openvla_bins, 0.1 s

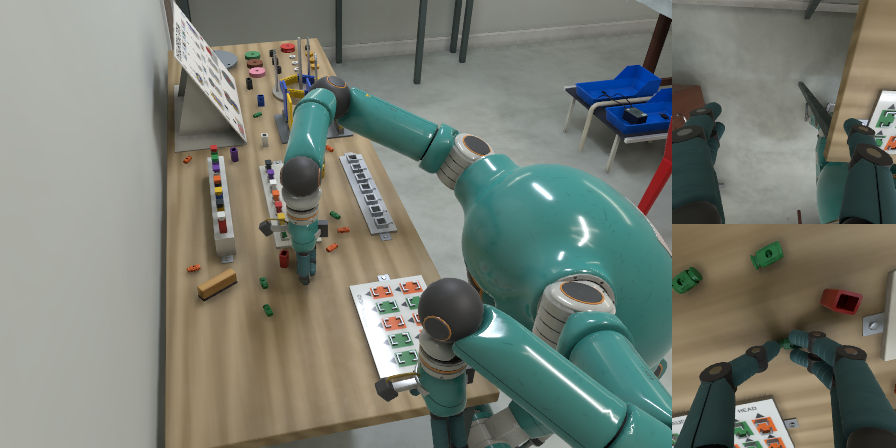R -60 101 1207, 1 79 62, 0 -62 79, 9, tips 0 -13 143, 12 13 145, -12 14 145. L 131 281 819, 1 79 61, -20 -60 78, 126, tips 0 75 145, 12 -74 147, -12 -74 147. Base. Camera 1640, 0 -79 -61

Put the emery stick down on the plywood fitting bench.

128 128 128 128 128 128 55 128 125 129 128 130 128 128 131 128 128 128 128 128 128 128 255 128 128 128 128 128 128 128 128 128 128 128 128
